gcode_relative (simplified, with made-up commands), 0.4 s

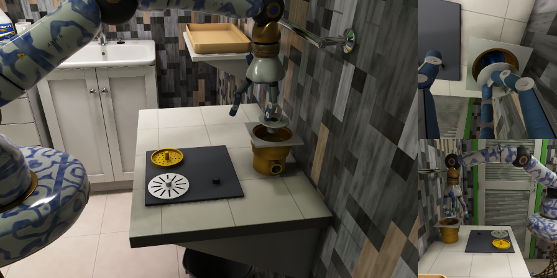R 676 95 165, 6 -3 -100, 90 -44 7, 59, tips 0 -82 147, 13 8 147, -14 7 148. Base. Camera 349 -609 528, 21 84 -50, 97 -24 1

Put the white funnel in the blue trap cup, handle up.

G91 G1 X1.1 Y-0.6 Z-46.6 A0.0 B0.0 C0.0 S44.2
